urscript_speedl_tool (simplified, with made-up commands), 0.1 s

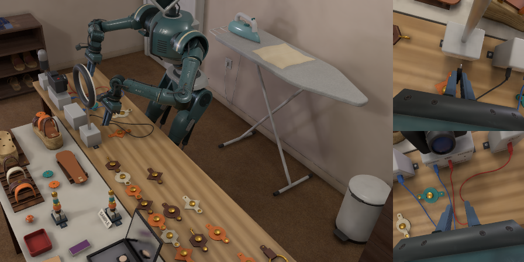R -521 1082 1980, -24 96 -16, -56 0 83, 29. L -371 1134 1602, -29 94 -19, -57 -1 82, 10. Base. Camera 1211, 3 59 81, 100 -5 0

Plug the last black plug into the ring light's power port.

right: speedl(in_tool([0.000, 0.000, 0.000, 0.00, 0.00, 0.00]), a=5)
right: rq_move(188)
left: speedl(in_tool([-0.021, 0.017, 0.078, 0.00, 0.00, 0.00]), a=5)
left: rq_move(255)
set_base([0.000, 0.000, 0.00])
